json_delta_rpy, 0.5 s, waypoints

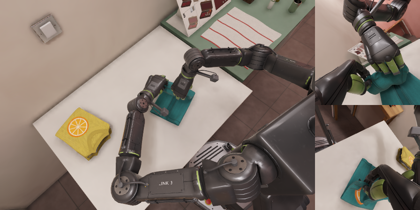R 425 79 114, 19 -29 -94, -34 88 -34, 1, tips 16 42 122, 21 58 125, 4 58 125, -13 53 122, -28 54 109. L 503 147 132, 23 -42 -88, -43 77 -48, 0, tips 17 -44 122, 21 -59 125, 4 -58 125, -12 -54 121, -28 -56 109. Base. Camera 109 400 942, 37 -20 -91, -55 -84 -4

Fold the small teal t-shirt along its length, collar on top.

{"right": {"position": {"x": -14.7, "y": 25.1, "z": -33.6}, "rotation": {"roll": -3.5, "pitch": -1.3, "yaw": 2.3}, "grip": 0.00, "thumb": {"thumb_x": 1.1, "thumb_y": 13.6, "thumb_z": -5.7}, "index": {"index_x": -0.8, "index_y": -10.3, "index_z": -3.9}, "middle": {"middle_x": 0.2, "middle_y": -4.4, "middle_z": -2.1}, "ring": {"ring_x": 0.1, "ring_y": -0.8, "ring_z": -0.3}, "little": {"little_x": 0.1, "little_y": 0.4, "little_z": 0.0}}, "left": {"position": {"x": -16.8, "y": 29.3, "z": -40.4}, "rotation": {"roll": -3.6, "pitch": -1.7, "yaw": -1.7}, "thumb": {"thumb_x": -0.5, "thumb_y": -8.6, "thumb_z": -3.0}, "index": {"index_x": -0.6, "index_y": 8.0, "index_z": -2.9}, "middle": {"middle_x": 0.2, "middle_y": 3.1, "middle_z": -1.3}, "ring": {"ring_x": 0.0, "ring_y": -0.8, "ring_z": 0.0}, "little": {"little_x": 0.1, "little_y": 0.0, "little_z": 0.0}}}
